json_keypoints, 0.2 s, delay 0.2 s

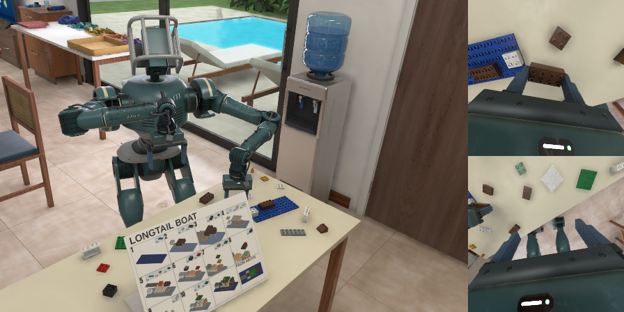R 409 -78 268, 0 0 -100, 0 -100 0, 110. L 465 183 66, 0 0 -100, -33 -94 0, 62. Base. Camera 1630 -479 967, -78 43 -46, 45 89 6
{"right": {"points": [408.8, -78.0, 388.5, 408.7, -12.9, 268.5, 408.8, -142.9, 268.4]}, "left": {"points": [465.3, 182.7, 185.6, 451.6, 143.7, 65.6, 479.0, 221.4, 65.5]}, "base": [0.0, 0.0, 0.000]}

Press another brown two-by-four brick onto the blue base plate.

{"right": {"points": [408.8, -78.0, 388.5, 408.7, -13.0, 268.5, 408.8, -143.0, 268.5]}, "left": {"points": [487.8, 282.7, 188.3, 486.2, 251.2, 68.2, 489.1, 315.4, 68.5]}, "base": [0.0, -0.1, 0.000]}
